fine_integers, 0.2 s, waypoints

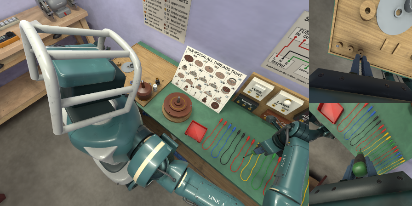R 401 -508 272, 0 0 -100, 89 -46 0, 29. L 346 581 72, 0 0 -100, 13 -99 0, 8. Base. Camera -10 -288 928, 36 37 -85, 67 -74 -3
40089,-50812,27186,-26782,-16373,29,2884,34580,58148,7162,-31331,-2022,14,792,0,0,0

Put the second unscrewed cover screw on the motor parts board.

40087,-50803,27218,-26782,-16374,28,37,34606,58052,6562,-31332,-2025,20,532,0,0,1
